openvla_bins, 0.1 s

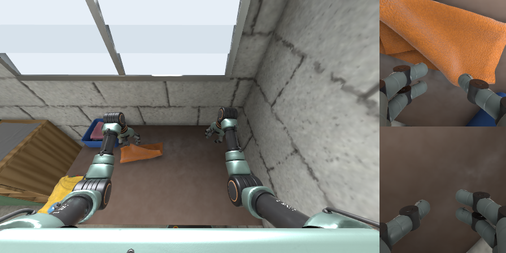R 138 73 786, -17 55 82, -69 -66 30, 29, tips 0 -24 146, 12 23 147, -12 23 147. L -358 102 792, -1 58 81, -92 31 -23, 35, tips 0 27 146, 12 -25 147, -12 -26 147. Base. Head 0 50. Camera 768, 0 -64 -77

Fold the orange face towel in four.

128 128 128 128 128 128 60 128 128 128 128 128 128 128 128 128 138 125 126 128 123 121 72 128 128 128 128 128 128 128 128 128 128 128 128 128 128
